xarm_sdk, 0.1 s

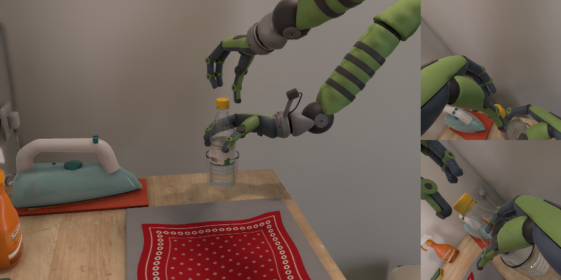R 744 135 133, 23 94 -25, 97 -24 0, 49, tips 15 8 148, 23 72 144, 6 71 145. L 745 98 253, 32 -7 -94, -93 16 -33, 51, tips 15 -8 146, 23 -74 144, 6 -73 144. Camera 187 957 543, 53 -76 -38, -81 -58 1
right.set_servo_cartesian([743.8, 135.4, 133.5, 179.1, -75.3, 77.1])
right.set_gripper_position(350)
right.move_thumb(15.0, 8.0, 147.7)
right.move_index(23.4, 71.9, 143.8)
right.move_middle(6.1, 71.3, 145.0)
left.set_servo_cartesian([745.1, 98.2, 253.3, -160.9, -0.9, -99.8])
left.set_gripper_position(366)
left.move_thumb(14.9, -7.7, 146.0)
left.move_index(22.7, -73.6, 144.0)
left.move_middle(5.8, -73.5, 143.9)

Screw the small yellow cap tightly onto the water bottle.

right.set_servo_cartesian([743.6, 135.7, 132.6, 179.6, -75.2, 76.6])
right.set_gripper_position(243)
right.move_thumb(16.4, 25.6, 148.7)
right.move_index(20.9, 54.3, 139.9)
right.move_middle(5.5, 66.1, 143.0)
left.set_servo_cartesian([747.7, 101.1, 254.3, -160.5, -0.4, -88.8])
left.move_thumb(14.9, -8.0, 146.0)
left.move_index(23.4, -73.0, 144.4)
left.move_middle(5.8, -73.7, 143.9)
